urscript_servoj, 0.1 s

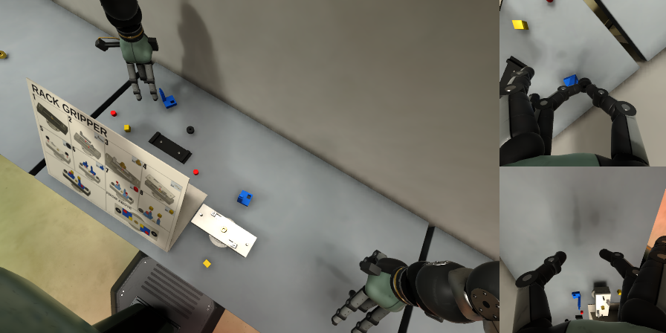R joints 113 77 -122 119 -80 0 -49, 404 -414 1007, 0 0 -100, -100 1 0, 52, tips 0 -35 145, 23 103 129, 0 34 147, -23 103 129. L joints 98 42 -120 76 -67 11 -20, 605 360 960, 1 1 -100, 81 59 2, 7, tips 0 14 144, 23 -78 144, 0 -10 145, -23 -79 144. Torso joints 828. Base. Camera 274 -121 1582, 37 10 -93, 51 -85 11
servoj([1.9789, 1.3451, -2.1269, 2.0793, -1.3946, -0.0009, -0.8541]) # right
rq_move(150) # right
set_thumb([0.000, -0.035, 0.145]) # right
set_index([0.023, 0.103, 0.129]) # right
set_middle([0.000, 0.034, 0.147]) # right
set_ring([-0.023, 0.103, 0.129]) # right
servoj([1.7134, 0.7356, -2.0867, 1.3222, -1.1775, 0.1867, -0.3445]) # left
rq_move(242) # left
set_thumb([0.000, 0.014, 0.144]) # left
set_index([0.023, -0.078, 0.144]) # left
set_middle([0.000, -0.010, 0.145]) # left
set_ring([-0.023, -0.079, 0.144]) # left
set_torso([0.828])
set_base([0.000, 0.000, 0.0000])

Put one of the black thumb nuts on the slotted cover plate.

servoj([1.9786, 1.3432, -2.1268, 2.0765, -1.3945, 0.0006, -0.8552]) # right
set_thumb([0.000, -0.036, 0.145]) # right
servoj([1.7310, 0.7014, -2.0395, 1.4400, -1.2195, 0.1503, -0.1178]) # left
rq_move(255) # left
set_thumb([0.000, 0.004, 0.139]) # left
set_middle([0.000, 0.004, 0.139]) # left
set_ring([-0.023, -0.078, 0.144]) # left
set_base([0.000, 0.000, 0.0003])
